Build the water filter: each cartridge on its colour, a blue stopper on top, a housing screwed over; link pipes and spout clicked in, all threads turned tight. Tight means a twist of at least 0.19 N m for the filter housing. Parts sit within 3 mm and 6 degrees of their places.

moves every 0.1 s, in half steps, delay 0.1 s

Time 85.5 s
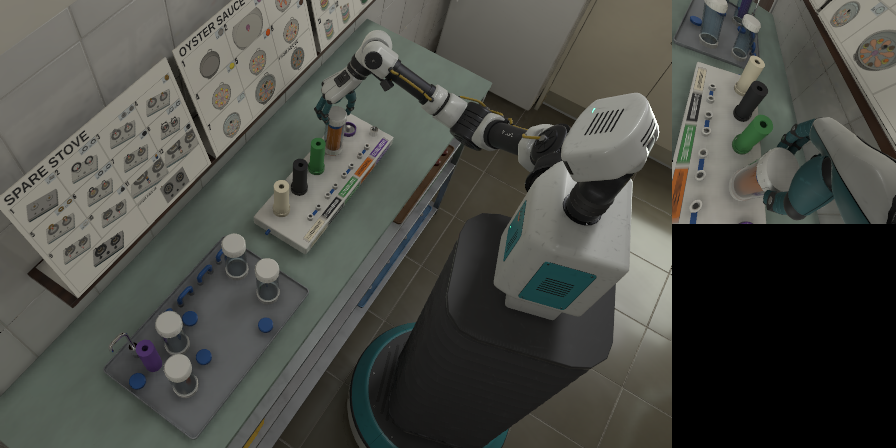C559 R525822529501600500406501466051t516514624i524579625m507579626r490543556l478541551e612792498

R502496500500606502500
R502496500502606502500
R504496499502606500500
R504496499502604500500
R504496499502604500500
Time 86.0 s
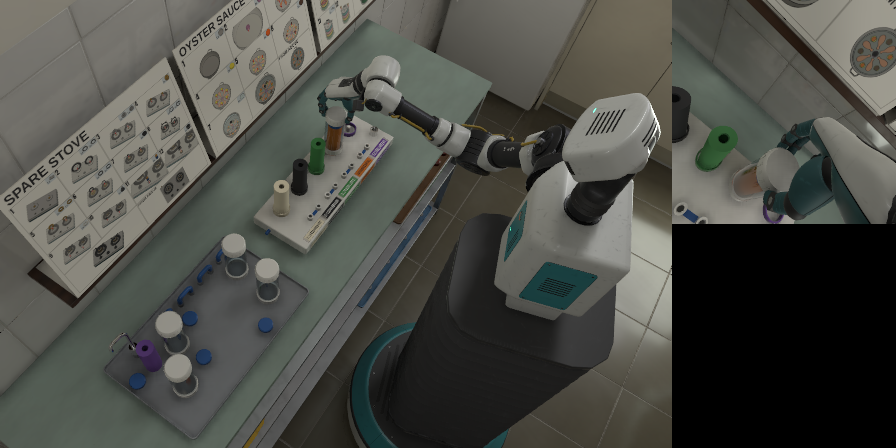C559 R525822529500600500414500551051t516513624i525579625m507579626r490543556l478541551e613804486

R504496499502602500500
R504496499502602498500
R504496499502602498500
R502496498502604498500
R502496498502604500500
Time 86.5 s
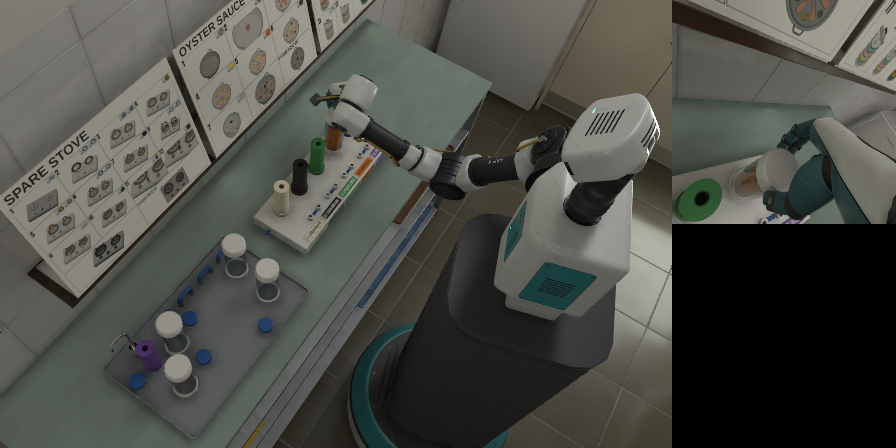C559 R525822530500600499485501599051t516513625i524578625m507579626r490543556l478541551e594805469

R502496498502604500500
R504496497502596500500
R504496497502564498500
hold
R504496497500506500500
